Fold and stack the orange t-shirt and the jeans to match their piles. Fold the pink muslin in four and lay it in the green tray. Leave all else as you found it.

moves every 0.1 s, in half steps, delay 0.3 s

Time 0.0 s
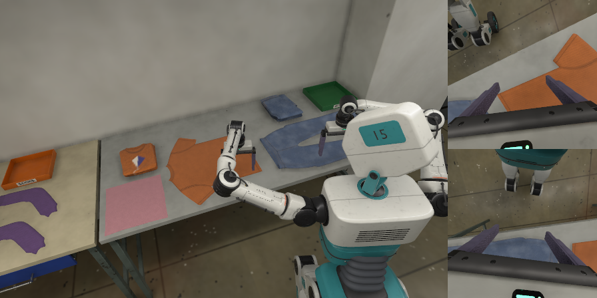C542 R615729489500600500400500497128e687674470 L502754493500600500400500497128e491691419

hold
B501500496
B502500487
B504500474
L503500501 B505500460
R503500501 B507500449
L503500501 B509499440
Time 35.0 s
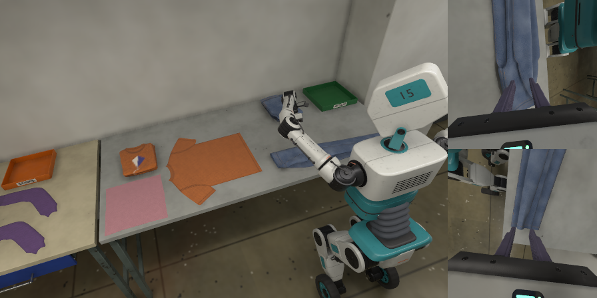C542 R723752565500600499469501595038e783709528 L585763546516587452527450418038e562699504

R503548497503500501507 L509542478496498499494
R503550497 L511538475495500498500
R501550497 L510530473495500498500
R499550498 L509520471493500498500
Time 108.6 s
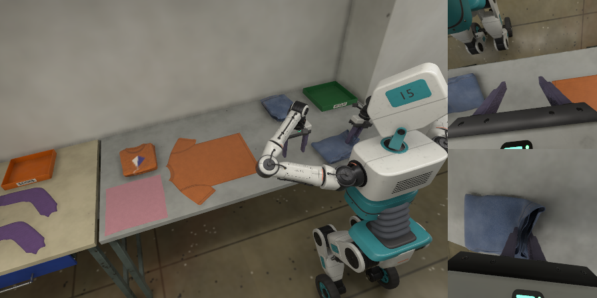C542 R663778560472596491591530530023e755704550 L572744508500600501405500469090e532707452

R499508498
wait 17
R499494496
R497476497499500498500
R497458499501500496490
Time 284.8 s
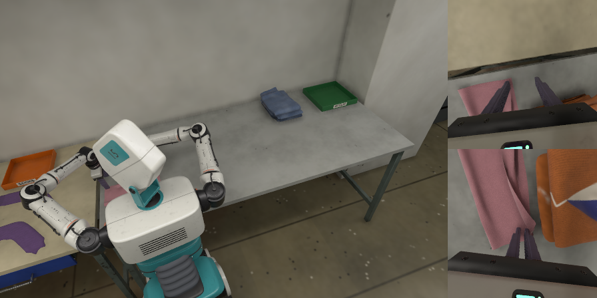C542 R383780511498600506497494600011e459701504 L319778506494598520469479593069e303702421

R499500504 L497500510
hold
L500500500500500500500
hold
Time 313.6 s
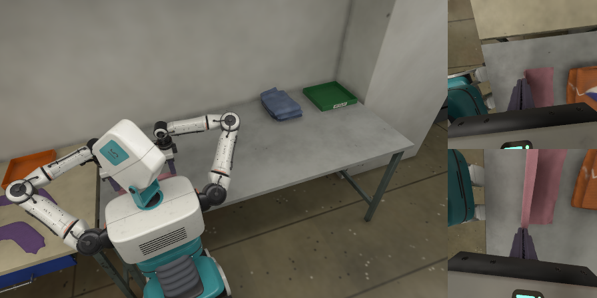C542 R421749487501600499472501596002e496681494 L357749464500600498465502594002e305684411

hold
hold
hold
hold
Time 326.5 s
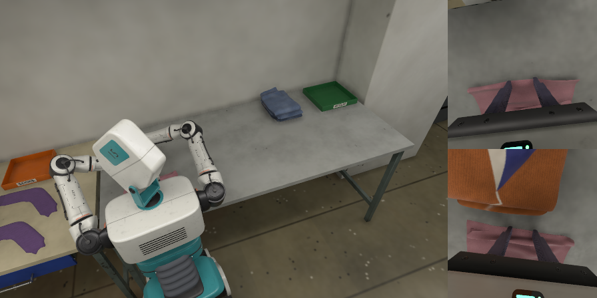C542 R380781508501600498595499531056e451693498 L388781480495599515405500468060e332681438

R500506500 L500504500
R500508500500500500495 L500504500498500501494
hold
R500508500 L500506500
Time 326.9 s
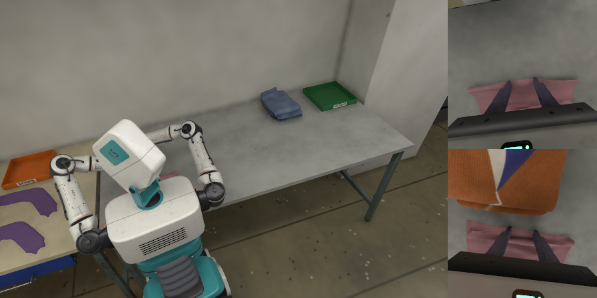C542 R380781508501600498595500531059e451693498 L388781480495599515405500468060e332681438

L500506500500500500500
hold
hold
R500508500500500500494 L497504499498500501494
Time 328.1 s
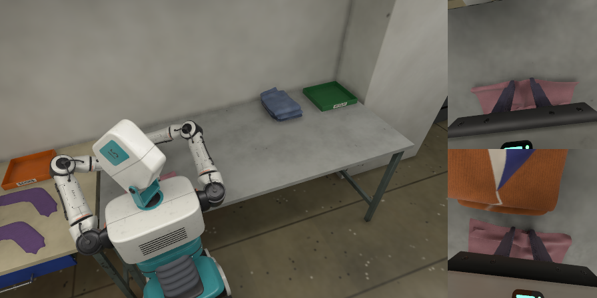C542 R380781508500600499595500531040e451693498 L388781480496599515405501468042e332681438

hold
R502506499500500500497
hold
hold
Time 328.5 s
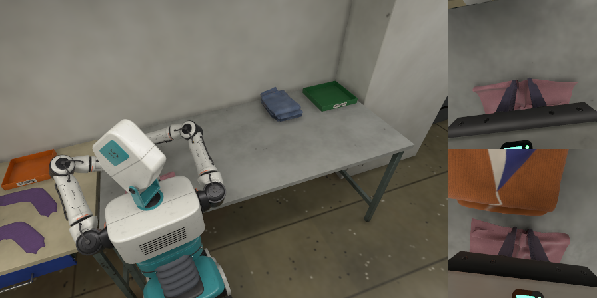C542 R380781508501600498595500531031e451693498 L388781480496599515405501468030e331682438

R500508500
hold
R500506500
R500506500500500500503
hold
R500508500
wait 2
R502506499499500498497
hold
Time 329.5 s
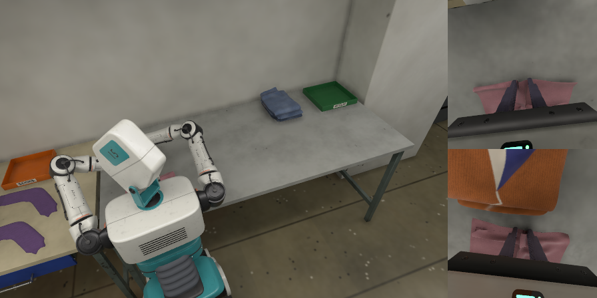C542 R380781508500600499595500531031e451693498 L388781480496599515405501468030e331681438

hold
R500508500498500501509 L497506499
hold
L497508499
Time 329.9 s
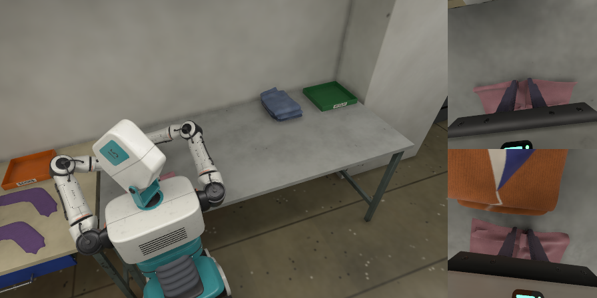C542 R380781508501600498595500531029e450693498 L388781480496599515405501468030e331681438

R500506500
hold
hold
hold
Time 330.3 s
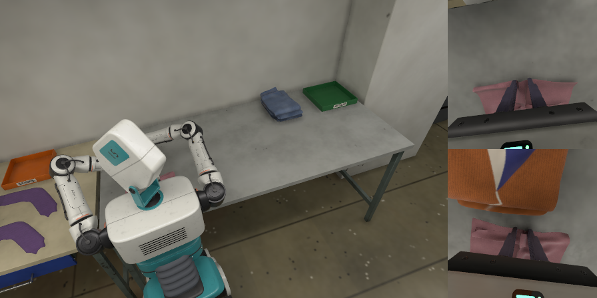C542 R380781508501600498595500531030e451693498 L388781480496599515405501468030e331681438

R501508502
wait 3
R502506499
hold
hold
R501508502
hold
R500506500500500500495 L497508499498500501494
hold
L497510499
R502508499500500500497 L497508499
hold
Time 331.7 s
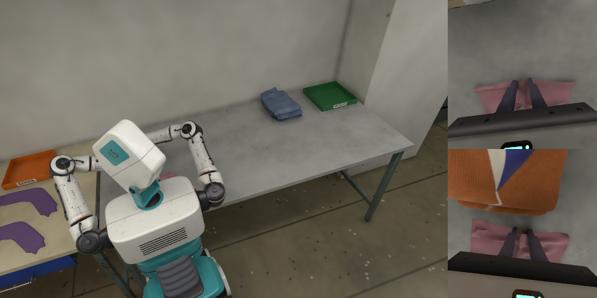C542 R380781508501600498595500531030e451693498 L388781480496599515405501468030e331682438

L497508499499500503497
R500506500
hold
R500508500499500498496 L496510499499500503496
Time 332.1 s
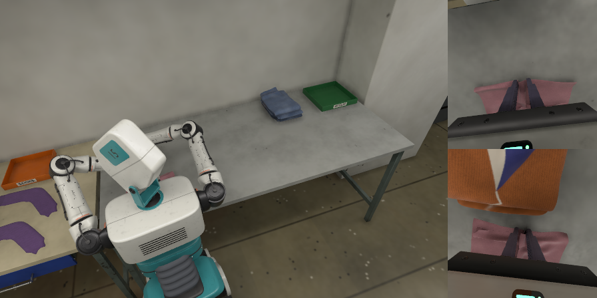C542 R380781508500600498595500531022e451693498 L388781480496599515405501468022e331682438

hold
R500508500500500500494 L496508499499500503494
hold
R500506500500500500493 L497508499500500500493
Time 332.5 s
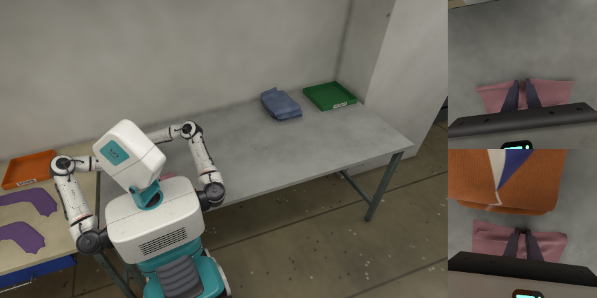C542 R380781508501600498595500531018e450693498 L388781480496599515405501468018e332682438

R500506500500500500493 L497508499500500500493
R500506500500500500494 L497508499499500503494
R500506500500500500494 L497508499499500503494
R500508500498498501495 L497508499498500501495
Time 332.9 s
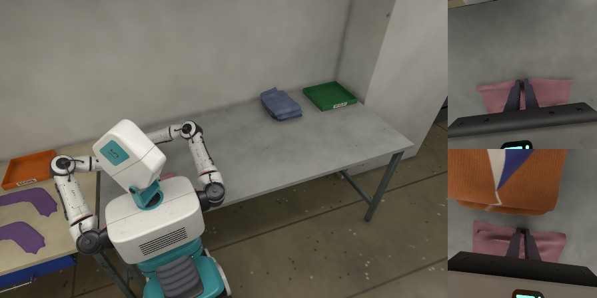C542 R380781508501600498595500531011e451693498 L388781480496599515405501468011e331682438

hold
R500506500500500500500 L497506499
hold
hold
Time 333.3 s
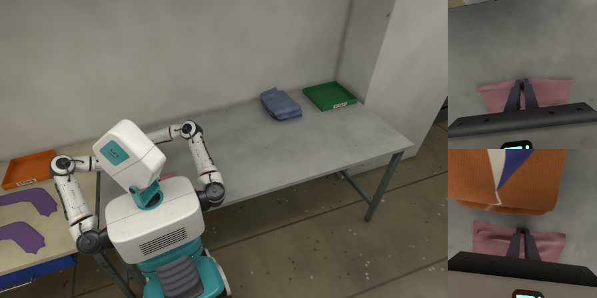C542 R380781508500600498595500531011e451693499 L388781480496599515405501468011e331682438

L497508499
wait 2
R500494500 L497494497
R500480500 L497478497
R497460499 L499460498498500501500
R497446497 L501448497497500499500
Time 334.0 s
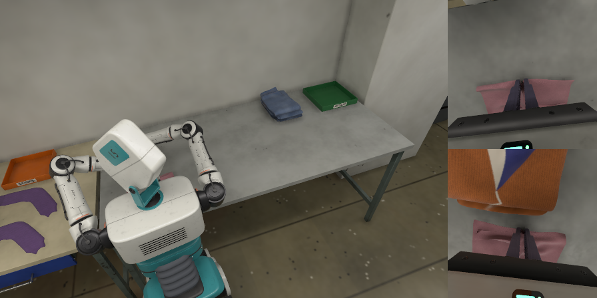C542 R380781508501600498595500531011e451693498 L388781480496599515405501468011e331681438

R499444496497500499500 L501444497497500499500
R499444496 L499444496
R498444494 L498444494498500501500e499478479
R499444492 L500442494e501478478
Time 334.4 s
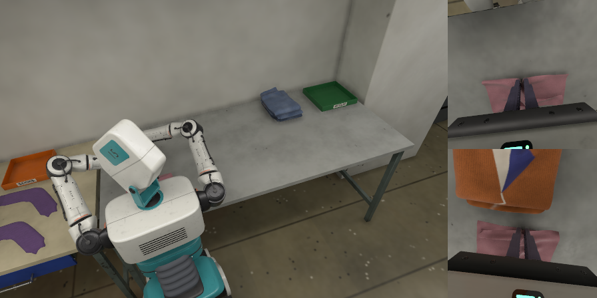C542 R380772508501600498595500531011e452689497 L388771479496599513405500468009e329678434

R499444492497500499500 L499444492497500499500e498482482
R495446491 L497448492e496484482
R488452489498500501500 L489452491496500501500
R481454488499500503500 L480454486497500503500
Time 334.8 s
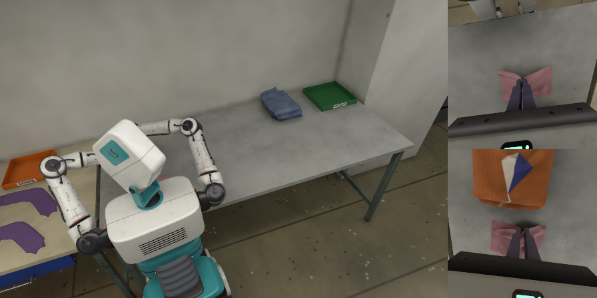C542 R379759506501600497595500531011e452684494 L388759478496599513405500468004e329674429

R471456484499500504500 L471456483497500503500
R466460480 L466460480497500503500
R469470483499500503500 L469470485497498503500
R477480489 L477480489
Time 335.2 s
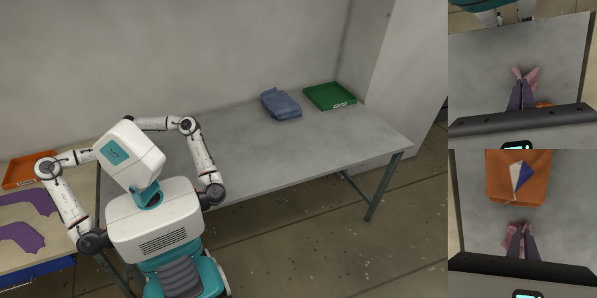C542 R377750505500600496595501531011e450682492 L386749476495599511405499468004e327672426

R488490496 L488490496
hold
L500500500
hold
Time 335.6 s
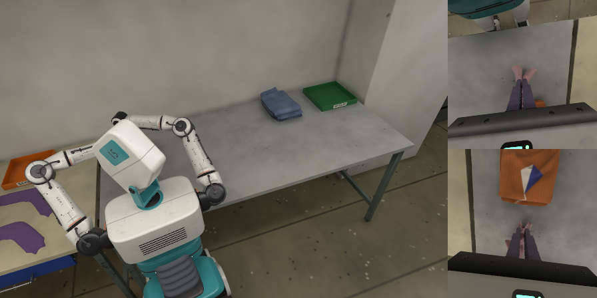C542 R371743501499600495595503531011e445680489 L379742473494599509405497468004e324671421

hold
hold
hold
hold
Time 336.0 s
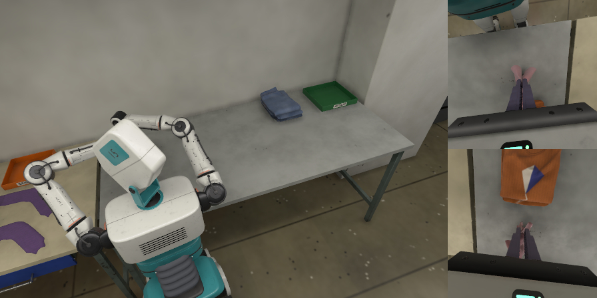C542 R370742501498600495595503531011e445680488 L379742472494599509405497468004e323671421

hold
hold
hold
hold
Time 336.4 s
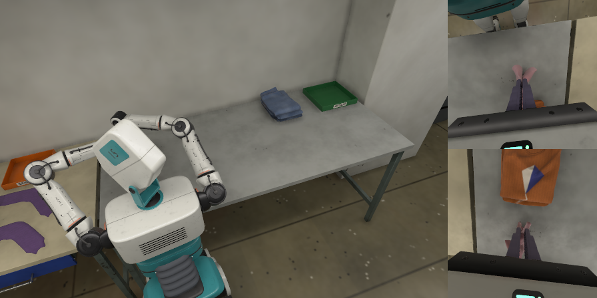C542 R370742501498600495595503531011e445680488 L379742472494599509405497468004e323671421

hold
hold
hold
R499500498
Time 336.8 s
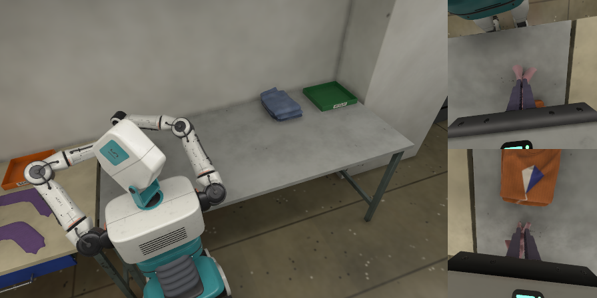C542 R370742501498600495595503531011e445680488 L379742472494599509405497468004e323671421

hold
R500506500
R500514500501500497500
R500520500499500496500
R500520500497500497510
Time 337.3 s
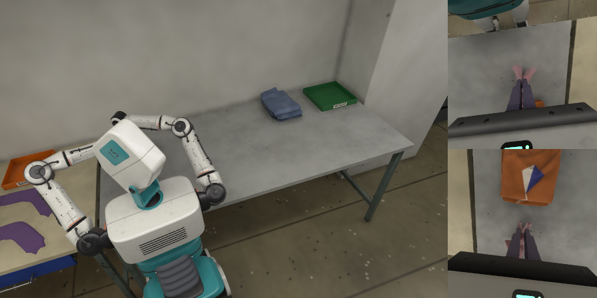C542 R370743501498600495595503531011e445680488 L379742472494599509405497468004e323671421

R501518502
R500516500496500499525
R500514500496500499500
R498514501496500499540
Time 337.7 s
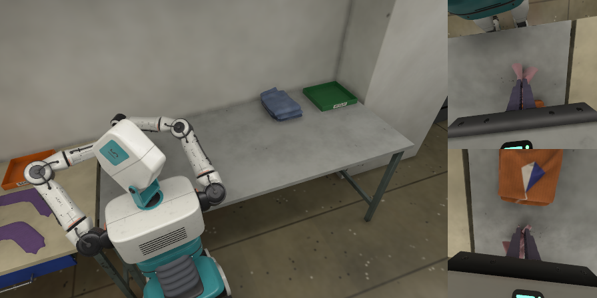C542 R370746501501600494595501531011e443682489 L379742472494599509405497468004e323671421

R500514500496500499500
R500516500495500498500
R500516500
R500514500497500499500
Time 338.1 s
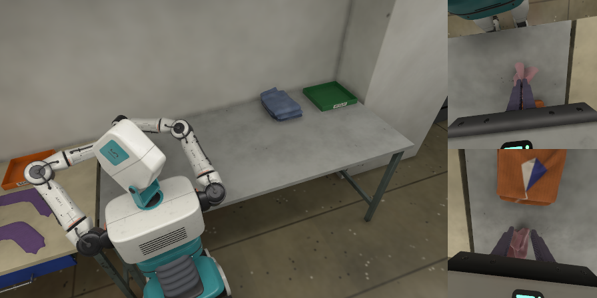C542 R370750501501600490595502531051e442685490 L379742472494599509405497468004e323671421

R500508500497500499500
hold
hold
hold
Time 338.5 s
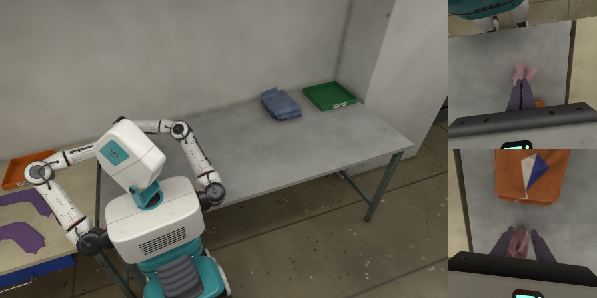C542 R370753501502599488595501531051e442687491 L379742472494599509405497468004e323671421

hold
R506494513500494506503 L497488499500494500500
R515486525500488513508 L497476497501488497500
R521480531501482521500 L497468497502482495500e502486480
R522480528500478525511 L493466498501478496500
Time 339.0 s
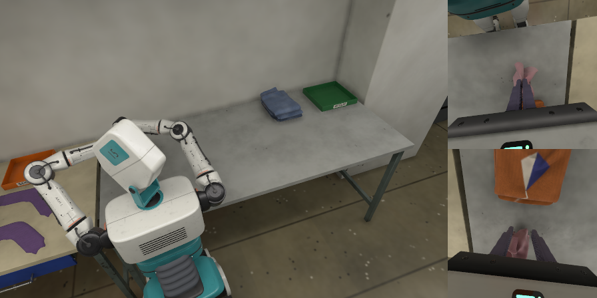C542 R370753501502599488595502532051e443687492 L379742472494599509406497467004e323670420

R522484520503476527500 L491470499501476497500
R520486510505476526504 L491480499501476497500
R522486503507476525500e577496514 L491484499501476497500
R523488499507476525503 L491484499499476498500
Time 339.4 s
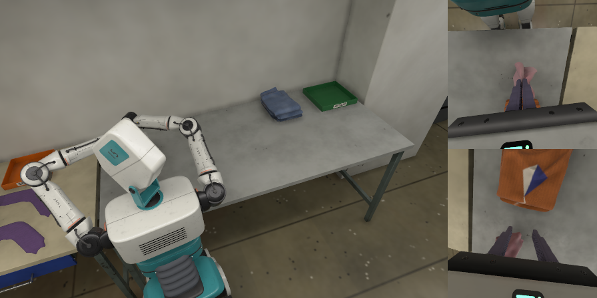C542 R374749506490599488589514543062e453686496 L378736472495599509410500456004e323668417

R521488495507476525500 L490486501499476498500
R521488493507476525504 L490488501501476496500
R522490490507476525500 L490490501501476496500
R521490488507476525503 L492490503501476497500
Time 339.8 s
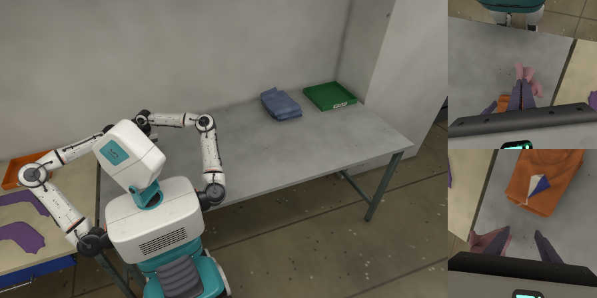C542 R379746507471595489573529561069e474687500 L375731472495600508421502438004e324666414

R519490487507476525500 L492490503501476497500
R516492484505476526504 L491492503501476497500e504490488
R513494483505476526500 L491492503499476498500
R511494482507476525504 L492492503499476498500
